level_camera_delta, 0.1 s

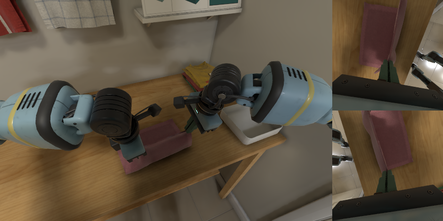R 76 406 324, -27 95 14, -36 -23 90, 2. L -83 413 251, 9 97 22, 40 17 -90, 2. Base. Head 0 45. Camera 521, 0 71 71, 100 0 0

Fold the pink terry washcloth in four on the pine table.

R492501520497499498499 L493501518493500497498 B500500500
